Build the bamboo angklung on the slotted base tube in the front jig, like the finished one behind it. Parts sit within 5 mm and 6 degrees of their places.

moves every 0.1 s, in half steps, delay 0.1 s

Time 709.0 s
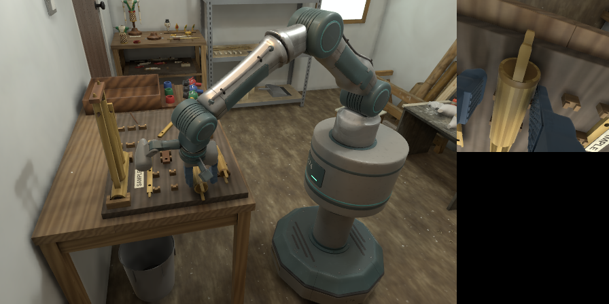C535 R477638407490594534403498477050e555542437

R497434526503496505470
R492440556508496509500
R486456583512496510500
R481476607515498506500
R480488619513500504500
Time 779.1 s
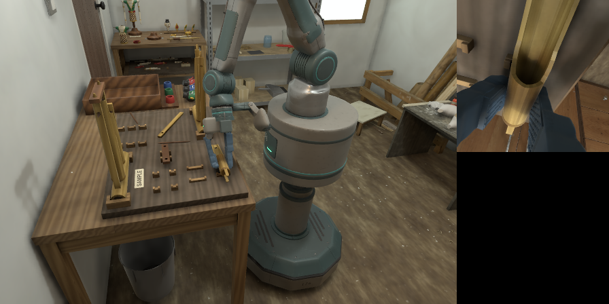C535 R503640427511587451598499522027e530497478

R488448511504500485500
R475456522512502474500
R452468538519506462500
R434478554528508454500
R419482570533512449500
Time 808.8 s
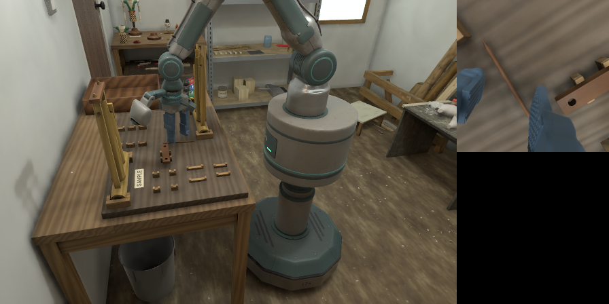C535 R455641463495600492442491419052e516504486

R502516501
R502508501
R501504502
hold
R502504501
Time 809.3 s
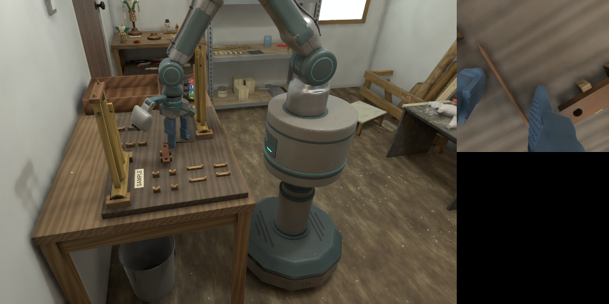C535 R455645463495600493442492419051e514506485

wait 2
R502502501
R501500502498502501500
R499500504498512501500
R496498505498524501500
R496500507498538501500
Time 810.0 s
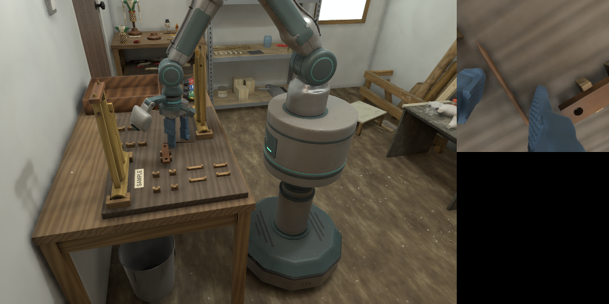C535 R455645463495600493439492421052e514506485

R495500509498548501500
R497500510499554502500
R498500508499550502500
R498498506499536502500
R499494504498520499500
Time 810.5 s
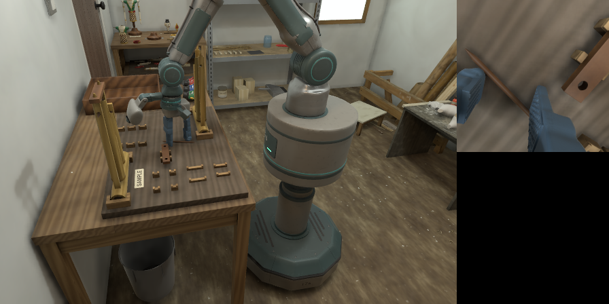C535 R453645466492600496412491453052e514505485

R500480500500504500500
R500466500500494500528
R494456505500506500500
R486456511499528496500
R474468517500548494500
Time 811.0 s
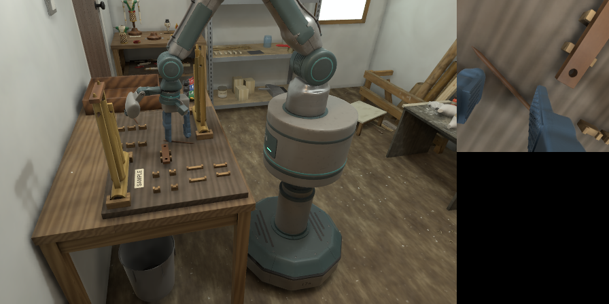C535 R452638466492600496408492461058e518502487

R468482524500558492500
R467496526503560490500
R471502521502556492500
R481508515502542494500
R491508510501528496500
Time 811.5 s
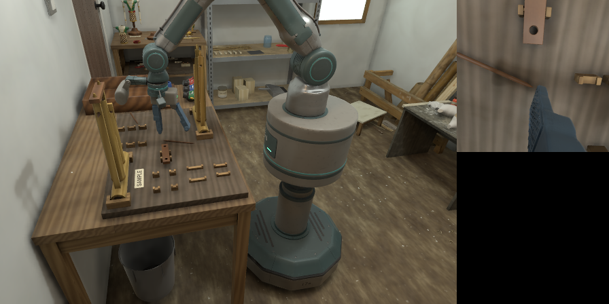C535 R445636471499600499400499505080e513506488

hold
R500500500502504501500
hold
hold
R502504501
